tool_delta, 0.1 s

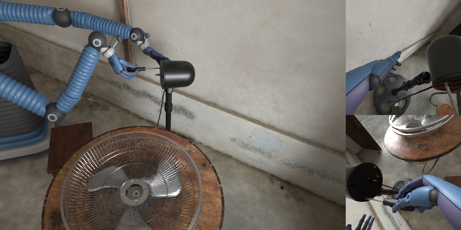R -164 778 1059, 71 54 45, 5 61 -79, 16, tips 15 25 145, 23 53 142, 7 60 142, -9 35 58. L -55 853 1152, 15 49 -86, -80 -45 -40, 5, tips 62 -120 84, 26 -137 132, -5 -143 138, -21 -132 135. Camera 1616, 3 73 68, 100 -5 0

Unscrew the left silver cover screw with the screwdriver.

R500499501487501484485t505526497i498491496m499484492r500499500 L500500500500500500501t500499500m500500500r500499500
